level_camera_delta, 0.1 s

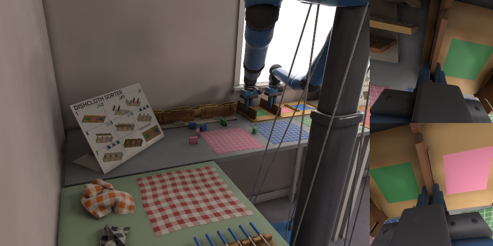R 536 579 1689, -1 100 0, 94 1 34, 12. L 379 579 1632, 0 100 0, 94 0 34, 12. Base. Camera 629, 0 38 93, 100 0 0

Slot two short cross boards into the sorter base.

R500498499499500500488 L500498499500500500489
